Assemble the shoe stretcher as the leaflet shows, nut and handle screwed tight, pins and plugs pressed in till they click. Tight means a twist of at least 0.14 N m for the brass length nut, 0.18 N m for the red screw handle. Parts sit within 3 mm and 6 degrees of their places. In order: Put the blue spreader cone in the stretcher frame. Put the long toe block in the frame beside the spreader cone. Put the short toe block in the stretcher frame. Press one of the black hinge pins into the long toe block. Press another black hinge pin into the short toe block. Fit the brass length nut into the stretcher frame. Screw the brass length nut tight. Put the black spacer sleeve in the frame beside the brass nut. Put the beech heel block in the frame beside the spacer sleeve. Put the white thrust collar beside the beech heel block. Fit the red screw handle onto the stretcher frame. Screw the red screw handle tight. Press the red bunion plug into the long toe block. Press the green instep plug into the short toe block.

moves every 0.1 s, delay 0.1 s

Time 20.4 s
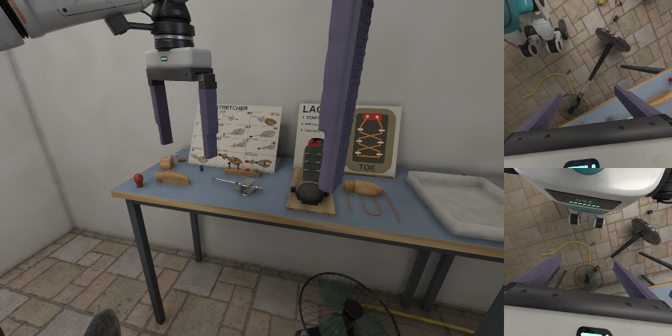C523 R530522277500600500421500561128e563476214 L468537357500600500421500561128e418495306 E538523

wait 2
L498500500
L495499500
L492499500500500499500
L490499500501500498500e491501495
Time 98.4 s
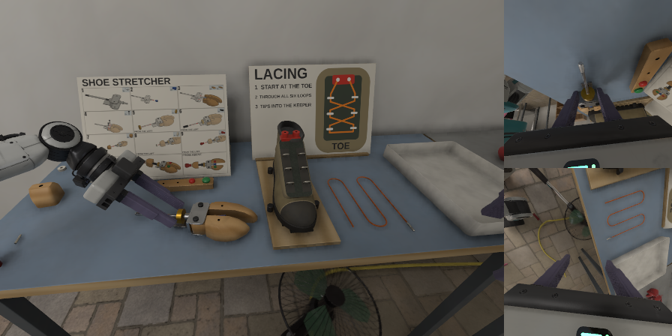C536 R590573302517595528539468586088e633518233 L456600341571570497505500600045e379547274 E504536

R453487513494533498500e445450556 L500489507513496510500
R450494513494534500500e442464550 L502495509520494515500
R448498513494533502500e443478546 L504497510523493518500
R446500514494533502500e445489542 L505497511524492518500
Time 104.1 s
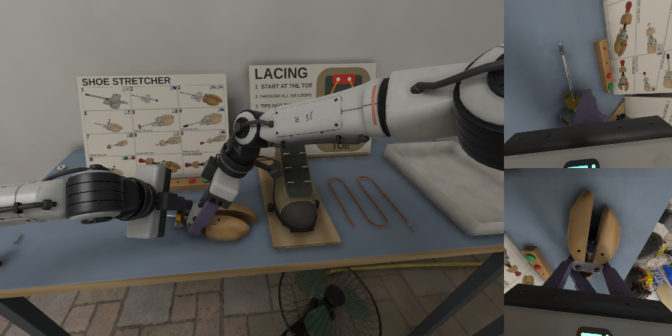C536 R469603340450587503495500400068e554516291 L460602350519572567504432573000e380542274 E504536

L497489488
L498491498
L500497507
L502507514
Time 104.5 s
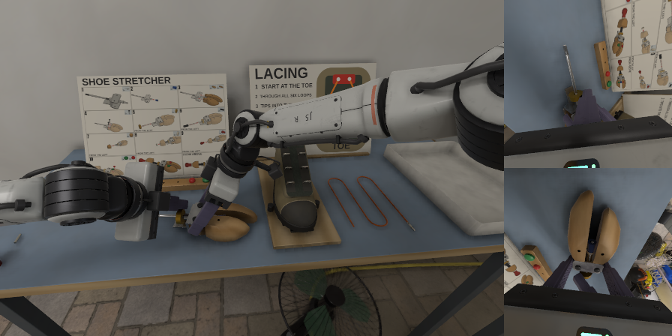C536 R469603340450587503495500400068e554516291 L459597346519572567504432573000e378541272 E504536

L503514516
L502513514
L501510507
L500508499
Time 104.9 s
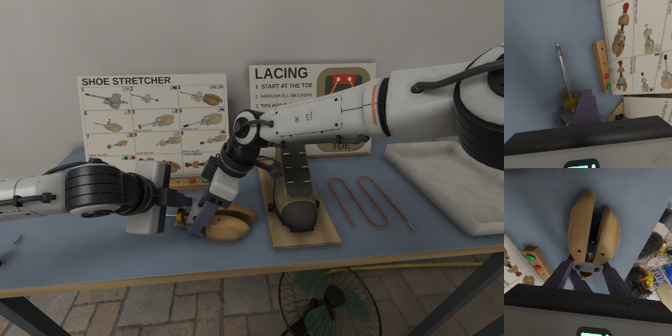C536 R469603340450587503495500400068e554516291 L460601352518573566504432573000e381542275 E504536

L499503492
L498496486
L497491483e493493492
L497487484
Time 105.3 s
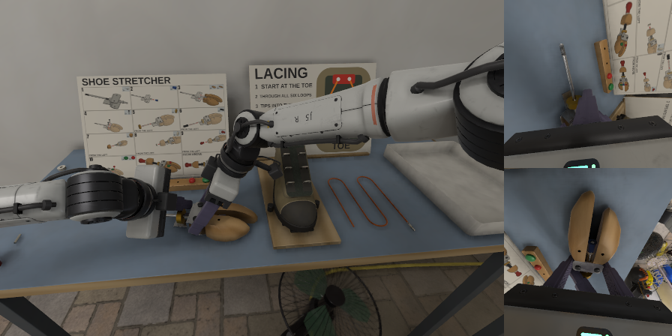C536 R469603340450587503495500400068e554516291 L460602350519572567504432573000e380543274 E504536

L498489488
L499491498
L500498507
L502507514
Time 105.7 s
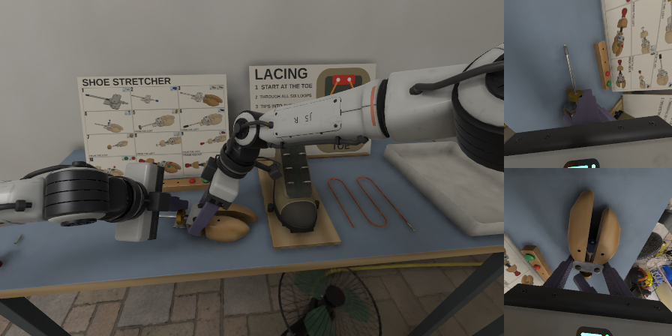C536 R469603340450587503495500400068e554517291 L459597346519572567504432573000e378541272 E504536

L503514516
L502513514
L501511507
L500509499
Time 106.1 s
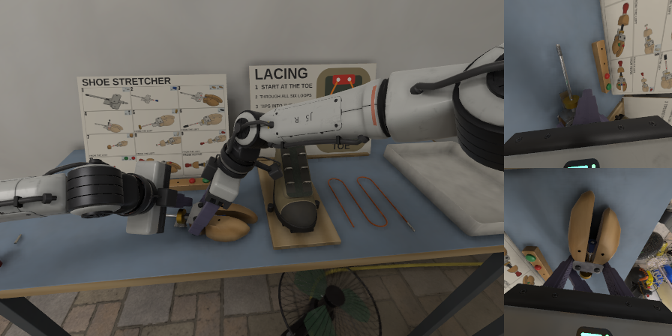C536 R469603340450587503495500400068e554517291 L460602352518572566504432573000e381542275 E504536

L499503492
L498496486
L497491483
L498487483
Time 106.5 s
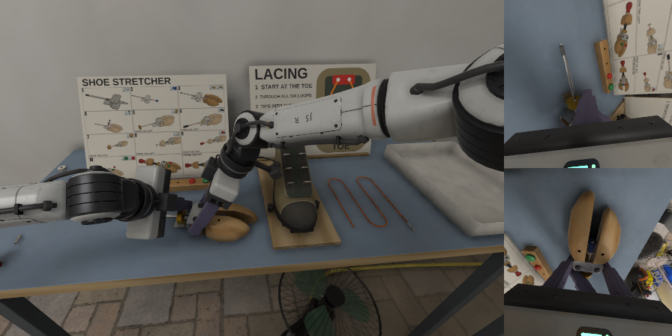C536 R469603339450587503495500400068e554517291 L460602350519572567504432573000e380543274 E504536

L498491486
L498497492
hold
hold
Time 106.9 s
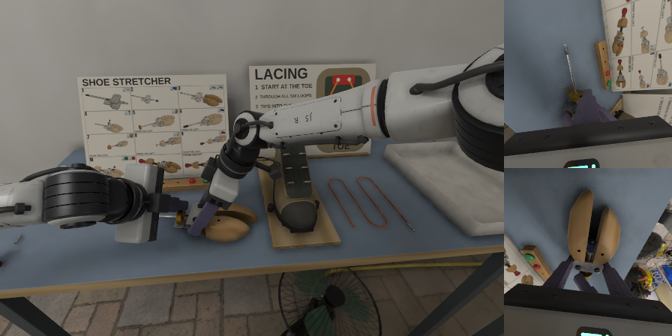C536 R468603339450587503496500400068e554517291 L460598345519572567504431572000e378542272 E504536

L499498502
L499497506
L501502513
L503511516e507501510
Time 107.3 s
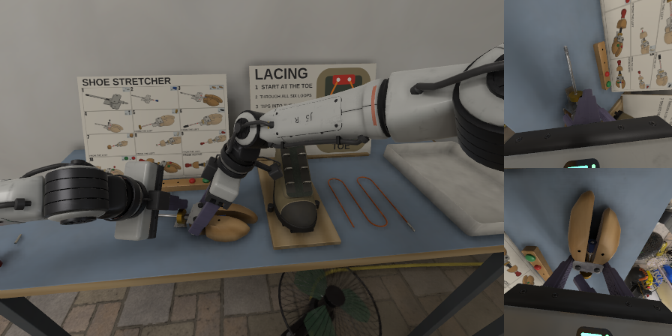C536 R469603340450587503495500400068e554517291 L459597346519572567504432573000e378541272 E504536

L503514515e507501509
L502512511
L500510503
L500507495
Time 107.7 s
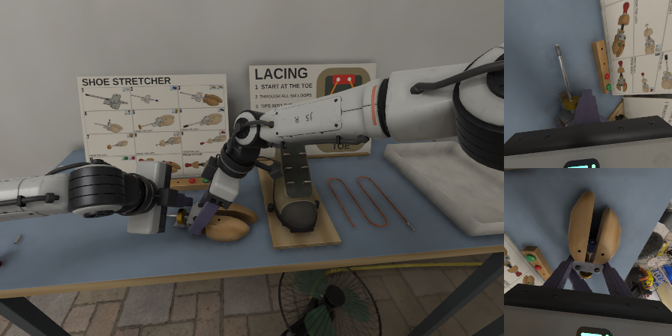C536 R469603340450587503495500400068e554517291 L460602353519572566504432573000e381542275 E504536

L499499489
L498494483
L497489483
L497488485
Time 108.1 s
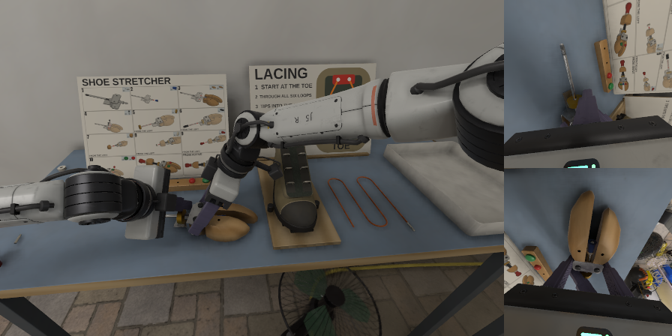C536 R469603340450587503495500400068e554517291 L460601349519572567504432573000e379542274 E504536

L498490492
L499493502
L501502511
L503511516
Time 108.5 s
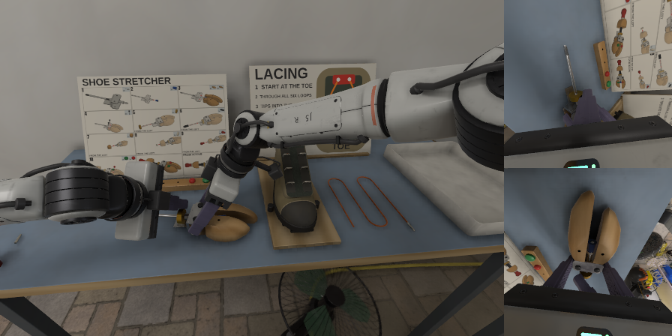C536 R469603340450587503495500400068e554517291 L459597346518572567504432573000e378541272 E504536

L502514515
L502512511
L501510503
L500507495
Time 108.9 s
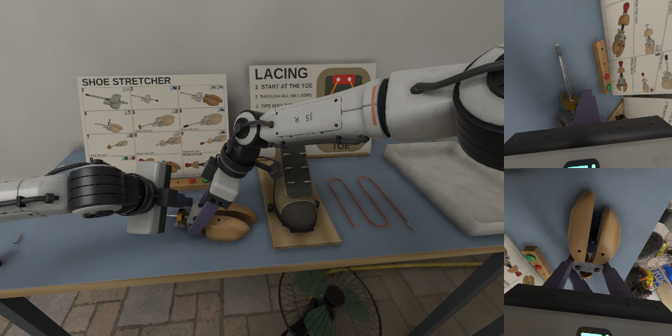C536 R469603340450587503495500400068e554517291 L460602352519572566504432573000e381543275 E504536

L498498489
L497493484
L497488484
L497488485
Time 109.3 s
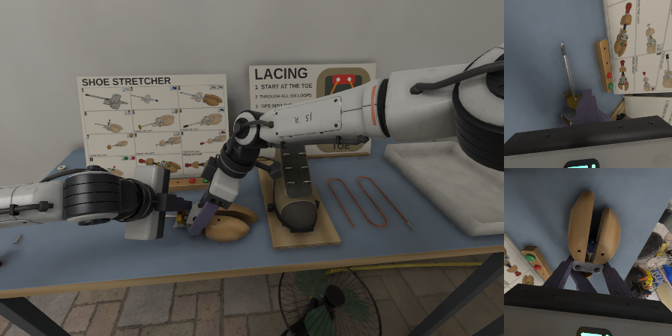C536 R468603339450587503495500400068e554517291 L460601349519572567504431573000e379543274 E504536

L498490494
L499494502
L501502511e504496505
L502511516
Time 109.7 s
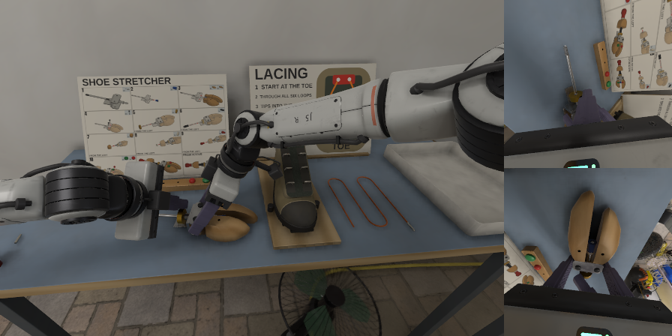C536 R469603340450587503495500400068e554517291 L459597346519572567504432573000e378541272 E504536

L502514516
L502513511
L501509503
L500506495
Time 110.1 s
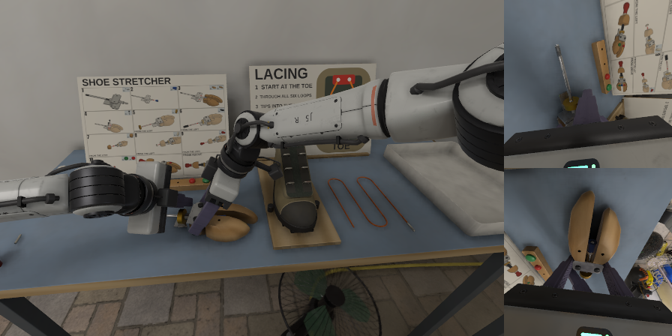C536 R469603340450587503495500400068e554517291 L460602353519572566504432573000e381542275 E504536

L499498489
L498493484
L497488484
L497488484
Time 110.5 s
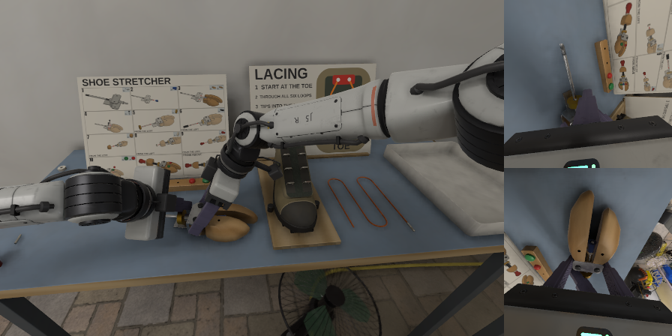C536 R468603339450587503495500400068e554517291 L460602349519572567504431573000e379543274 E504536

L498489493
L499494502
L501502512
L503511516
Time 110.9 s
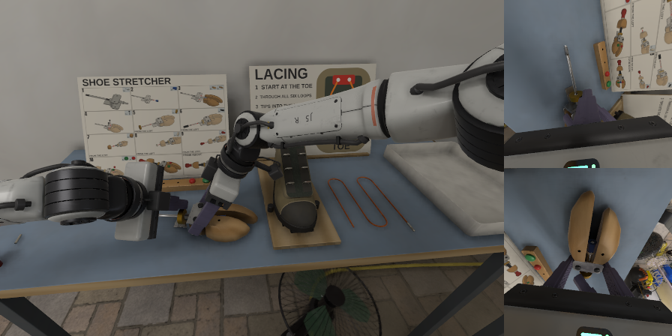C536 R469603340450587503495500400068e554517291 L459597346518572567504432573000e378541272 E504536

L502514515
L502512511
L501510503
L500507495
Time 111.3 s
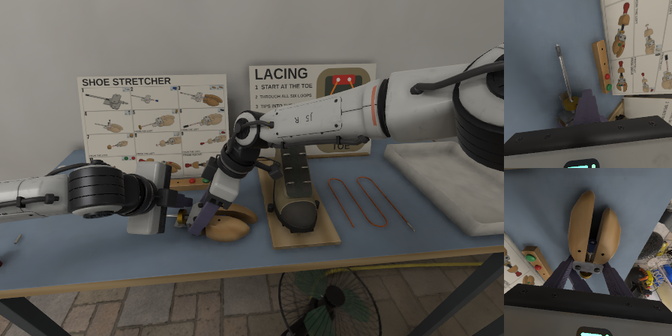C536 R469603340450587503495500400068e554517291 L460602352519572566504432573000e381543275 E504536

L498499489
L497494484
L497488484
L497488484
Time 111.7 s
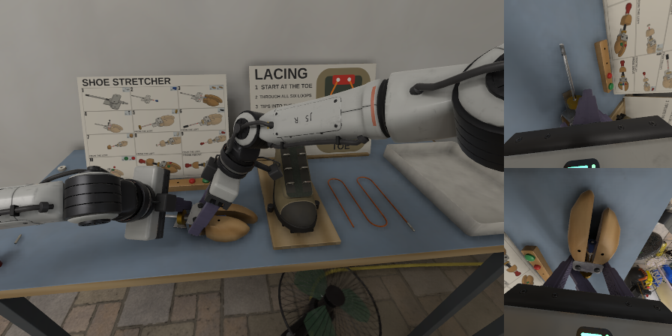C536 R468603339450587503495500400068e554517291 L460602349519572567504431573000e379543274 E504536

L498493490
L498499495
hold
hold
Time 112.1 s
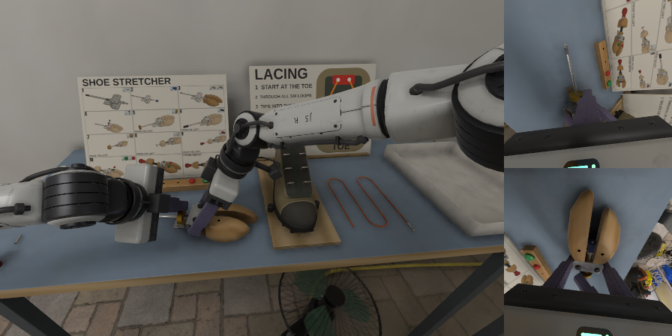C536 R468603339450587502496500400068e554517291 L460598345519572567504431573000e378542271 E504536

L499498502
Re500500500 L499496506e502494503
L501502512
L503511516
